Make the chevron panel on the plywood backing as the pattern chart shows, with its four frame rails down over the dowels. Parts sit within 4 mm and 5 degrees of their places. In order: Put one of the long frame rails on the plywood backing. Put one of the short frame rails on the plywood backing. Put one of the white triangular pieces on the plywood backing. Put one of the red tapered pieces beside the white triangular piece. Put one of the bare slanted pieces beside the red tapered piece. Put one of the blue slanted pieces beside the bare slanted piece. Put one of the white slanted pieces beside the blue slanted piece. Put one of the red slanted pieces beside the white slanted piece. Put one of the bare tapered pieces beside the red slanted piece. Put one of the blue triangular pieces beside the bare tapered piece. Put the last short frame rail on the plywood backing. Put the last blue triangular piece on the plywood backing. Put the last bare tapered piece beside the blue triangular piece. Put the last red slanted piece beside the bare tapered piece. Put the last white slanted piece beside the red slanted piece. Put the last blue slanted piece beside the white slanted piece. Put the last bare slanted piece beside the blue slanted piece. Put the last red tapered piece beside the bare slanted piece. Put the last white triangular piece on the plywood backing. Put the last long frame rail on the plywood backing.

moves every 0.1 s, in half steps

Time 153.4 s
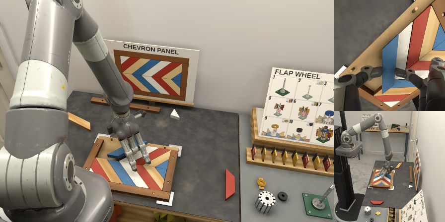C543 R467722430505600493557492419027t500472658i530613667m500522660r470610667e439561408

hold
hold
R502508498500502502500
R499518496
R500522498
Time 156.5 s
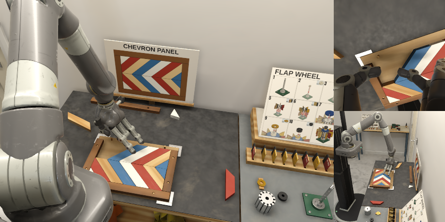C543 R451718442506600496586493449039t500468658i530621660m500530660r470624657e428561406

R412500568500408502500i500504496
R412500568500408502500e489518506
R415500569500410502500
R411500572500410502500
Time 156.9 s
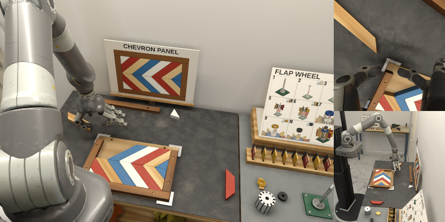C543 R429718460507600501596493527039t500468658i530621660m500530660r470624657e423565407

R407502573500412502500
R411510570500420502500
R420522564500436502500i500505496
R439530550502456502500
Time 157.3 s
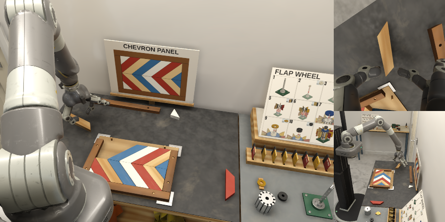C543 R409721475504600504562494578039t500468658i530622660m500530660r470624657e421576412

R465534528502478502500
R486530509502492502500i500501499
R498520500
R500510500
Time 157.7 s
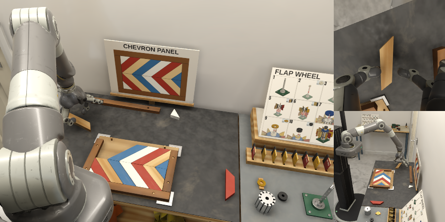C543 R404727479504600505553494585039t500468658i530625656m500530660r470624657e419583414

hold
R502500500500500500500
hold
hold
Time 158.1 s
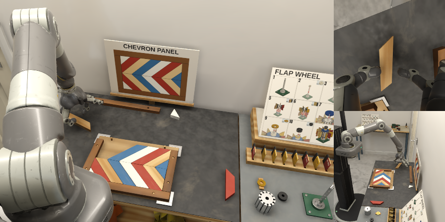C543 R404728479504600505553494584039t500468658i530625657m500530660r470624657e419584414

hold
R499502494500498500500
R497506488500494500500
R498510490
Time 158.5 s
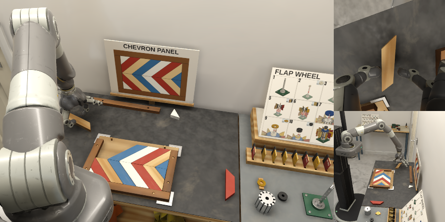C543 R404729478503600505551494586039t500468658i530625657m500530660r470624657e419583414

R501512496502498500500
R502512498
R500508498
hold
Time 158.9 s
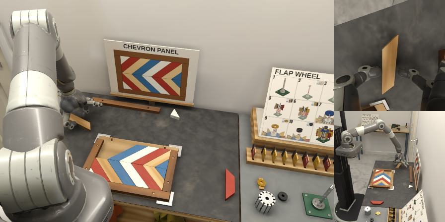C543 R404731477504600506551493586039t500468658i530625657m500530660r470624657e419585414

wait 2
Rt500505500m500495500
hold
Rt500505500m500495500
Rt500503500m500495500
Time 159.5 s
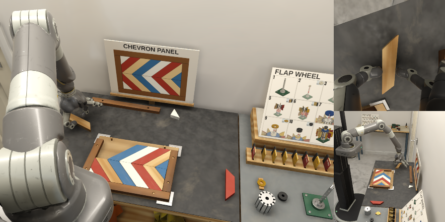C543 R404731477504600506551493586030t500472658i530625657m500526660r470624657e419585414

Rt500503500m500495500
Rm500495500
Rt500499499m500499499
Rt500500499i500497503m500496498r500497502
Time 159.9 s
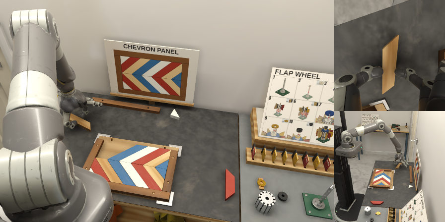C543 R404731477504600506551493586027t500473658i530625657m500523661r470624657e419585414

R500502500i500494505r500494505
Rt500502499i500494505r500493506
Ri500495504r500494505
Ri500494505r500492506
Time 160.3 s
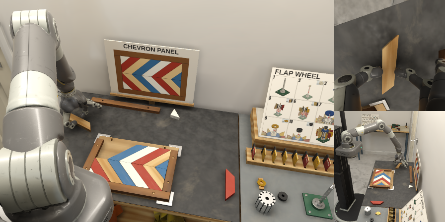C543 R404731477504600506551493586027t500472658i530619662m500522660r470617663e419585414

Ri500494505r500495504
R500486500r500495503
R500458500i500499500
R517438486500514500500
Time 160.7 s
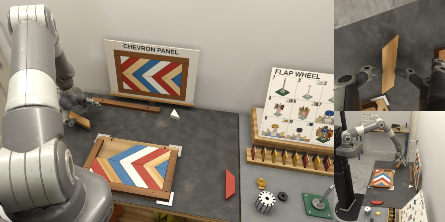C543 R404725477504600506552493585027t500472658i530613666m500522660r470611668e419581413

R546434459500538500500
R567450441500564500500i500497502
R578474434500584500500
R579494432498592500500
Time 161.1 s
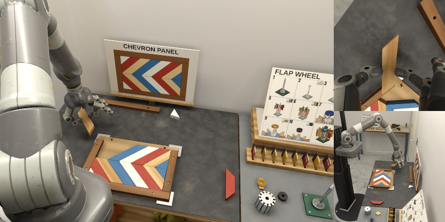C543 R419716464506600504588493546027t500472658i530612667m500522660r470611667e420566407

R576500435498594498500
R572500437498594498500
R571500440500594498500
R574500437500594498500
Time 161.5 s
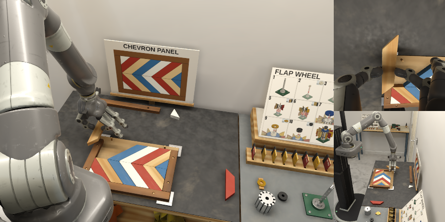C543 R434716451507600499598493483027t500472658i530611668m500522660r470611667e420561404

R576502435498592500500e526486498
R576504435498584500500e535488503
R572510437498572498500e536496507
R555516451498550498500e533504509
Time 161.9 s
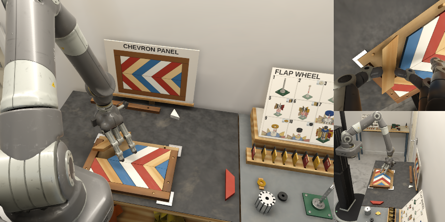C543 R452718435505600494564492423027t500472658i530611668m500522660r470611667e428558405

R533522472500526498500
R515520486500510498500
R503514495
R500506500500500500500
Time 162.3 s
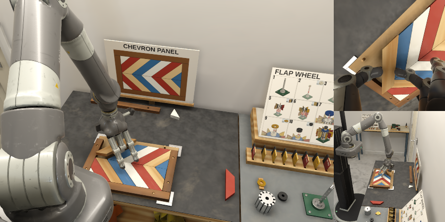C543 R455722433505600493557492418027t500472658i530611668m500522660r470611667e431561407

hold
hold
R500500500
hold
R500506500
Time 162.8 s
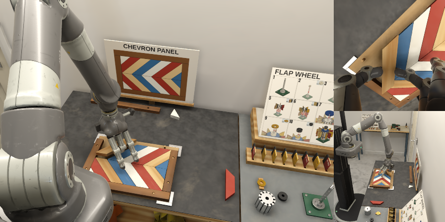C543 R455722433504600493557492418027t500472658i530611668m500522660r470611667e431561407

R500514498
R502520498
R500520500502502502500
R500516500
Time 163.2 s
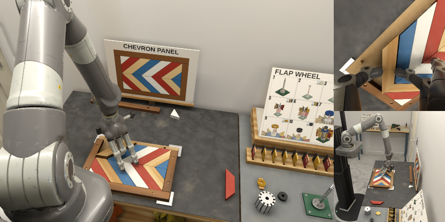C543 R455726433504600494557493418027t500472658i530611668m500522660r470611667e433564409

R501512496500500500500
R499508494
R497502495
hold
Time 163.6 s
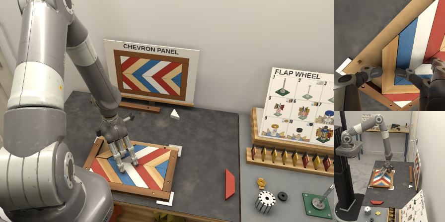C543 R455728432504600494557493418027t500472658i530611668m500522660r470611667e433565409

R500500498
hold
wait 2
Rt500501500m500498499
R500498500t500499500m500499500
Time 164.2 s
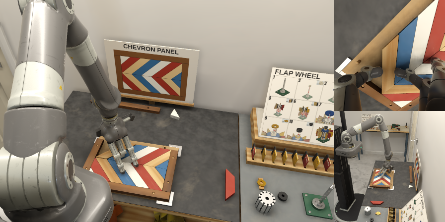C543 R454728431504600494557493418027t500472658i530611668m500522660r470611667e433565409

Rt500498500m500502500
Rt500497500m500503500
Rt500494500i500503498m500508500r500503498
Rt500496500i500508494r500508494
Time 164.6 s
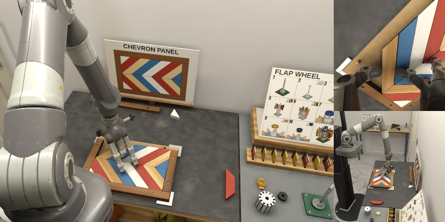C543 R454728431504600494557493418032t500470658i530611668m500525660r470611667e433565409

Rt500498500i500511492r500510493
Ri500510492r500509493
Ri500507494r500507495
hold
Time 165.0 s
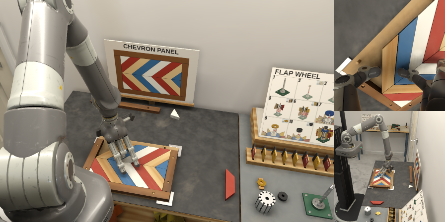C543 R454728431504600494557493418039t500468658i530622659m500530660r470622659e433565409

R504488499500496500500r500503498
R511464496500492500500
R540456487500472500500
R578464475500442500500r500501499
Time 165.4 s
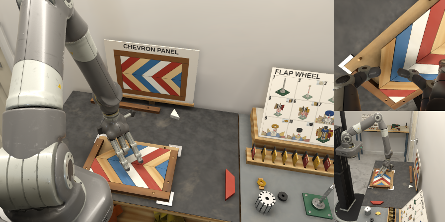C543 R458721430505600495565493425039t500468658i530624657m500530660r470624658e436559406

R603478468500422500500
R605492467500412500500
R598498469498408500500
R590498470498408500500
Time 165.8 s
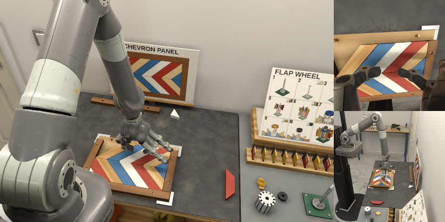C543 R478719424507600498596493473039t500468658i530624657m500530660r470623658e460555402

R586500471500408502500
R584500472500410502500
R582500474500410500500
R580500475500408500500
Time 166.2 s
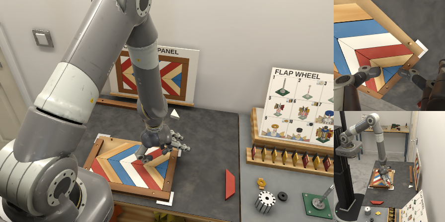C543 R498719418506600503590493543039t500468658i530624657m500530660r470623658e482554393

R577500475500410500500
R577500475500414500500
R573500478500418500500
R571500477500420502500
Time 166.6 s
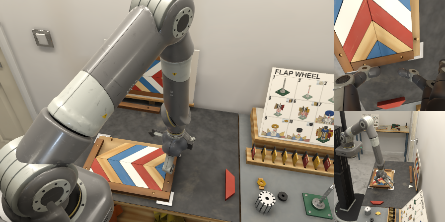C543 R517719412503600506533493594039t500468658i530624657m500530660r470623658e503556379

R569500479500422502500e594526402
R569500479500424500500e580530407
R567500479500428500500
R563500480500432500500
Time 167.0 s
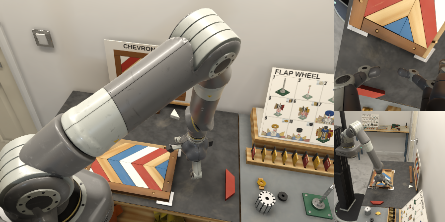C543 R532719407498600506474494596039t500468658i530624657m500530660r470623658e521562358

R563500480500432500500e549538424
R563500480500434500500e542540430
R565500480500436500500
R568502481500436500500
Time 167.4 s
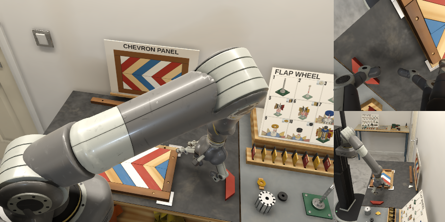C543 R545718403496600505434494575039t500468658i530624657m500530660r470623658e531571343

R572504481500436500500
R575512476500438500500
R582522474500438500500
R567532479502450498500
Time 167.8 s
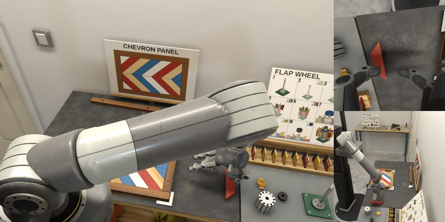C543 R564721397493600501404493529039t500468658i530624657m500530660r470623658e536582335

R537536490502472498500
R514528497500490498500
R504516499
R500508500
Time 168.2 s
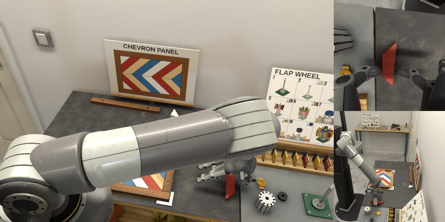C543 R569727396493600501402493516039t500468658i530624657m500530660r470623658e538588335

R500504500
hold
hold
R498502500t500501500m500499500
R500512500t500505500m500495500
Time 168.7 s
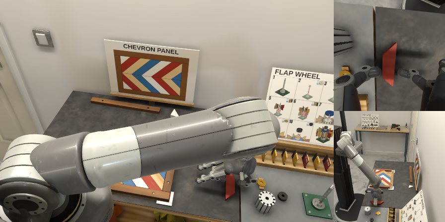C543 R569728396494600501402494516039t500468658i530624657m500530660r470623658e538589335

R500520500
R500516500t500505500m500495500
Rm500495500
Rt500503500m500495500
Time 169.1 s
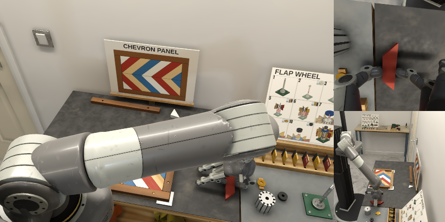C543 R569731396494600501402494516029t500472658i530624657m500525660r470623658e538591336

Rt500497500m500495500
Rt500499499m500498499r500501499
R500500500t500500499i500495504m500497498r500498501
Rt500503499i500493506m500497498r500496503
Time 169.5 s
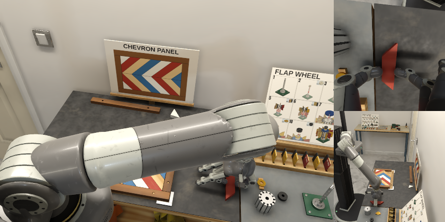C543 R569731396494600501402494516027t500471658i530623658m500522660r470622659e538591336

Ri500493506r500496503
R500496500i500493505
R500472500i500493505r500502499
R492446502500504500500i500494504e493460487
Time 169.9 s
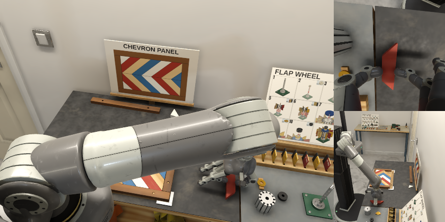C543 R569727396494600501402494517027t500472658i530613666m500522660r470615666e538589336

R462434512500524500500e486440491
R425440524500548502500e476426511
R407464532500566502500i500499501m500497499r500499500e462418553
R401486534498574502500e448420593
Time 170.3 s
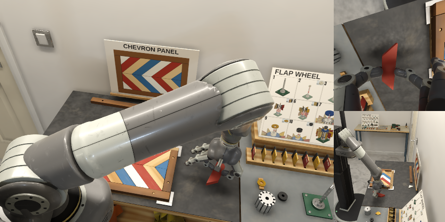C543 R552717401495600504416493554027t500472658i530611667m500522660r470616664e532573340

R407496532498576502500r500498502e436430610
R416498528500576500500r500495503e435446596
R420498525500578500500e440460580
R422498525500580500500r500498501
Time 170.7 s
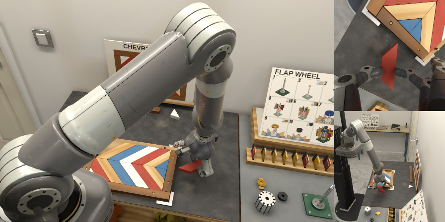C543 R533716408498600506463493593027t500472658i530611668m500522660r470611668e518560362

R420500527500582500500r500499501
R416500528500584502500
R416500528500586500500
R416500528500590500500
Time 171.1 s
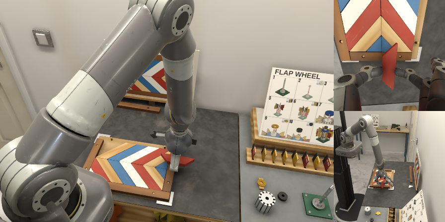C543 R515716414502600507529493595027t500472658i530611668m500522660r470610668e500554380

R413500531500592500500
R410500530500594500500
R412498529500594500500
R415498531500592500500
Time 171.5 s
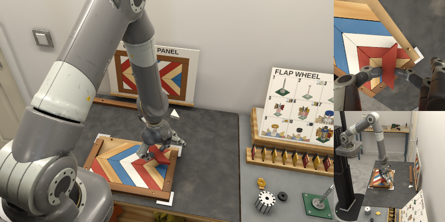C543 R498716420506600505581493558027t500472658i530611668m500522660r470610668e477552395

R413500531498590500500
R413500531498588500500
R415500531500584498500
R414500529500582498500
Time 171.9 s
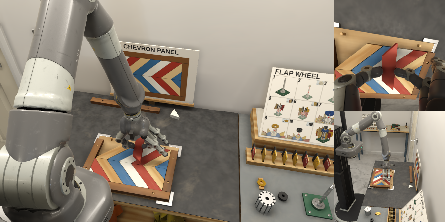C543 R479716427507600499599493493027t500472658i530611668m500522660r470610668e450554403

R413500531500580500500
R409502532500578500500
R405506533500574498500
R405510533500568498500
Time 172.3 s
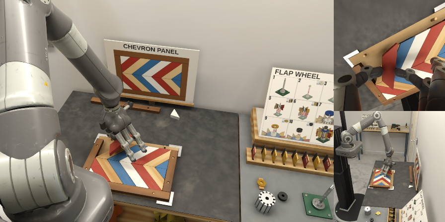C543 R455717435506600495572492431027t500472658i530611668m500522660r470610668e422560404

R426518526500550500500
R456524516500528500500
R483520508500512500500
R496514501
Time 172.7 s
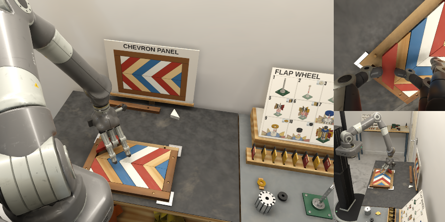C543 R447721438505600493557492418027t500472658i530611668m500522660r470610668e409568404

hold
hold
hold
hold
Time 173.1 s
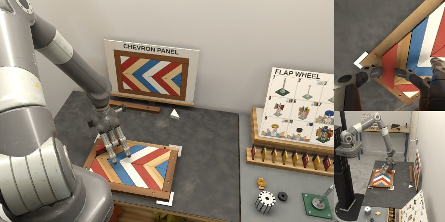C543 R447722438505600493557492418027t500472658i530611668m500522660r470610668e410568405

R502510500502500502500
R502518498
R503520497
R500518498
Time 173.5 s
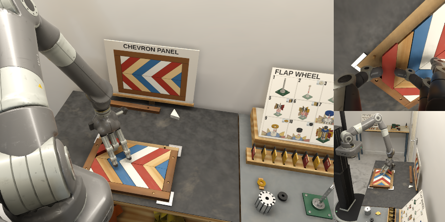C543 R447726438504600494557493418027t500472658i530611668m500522660r470610668e412570406

R497514497
R497510495
R497506495
R497502495
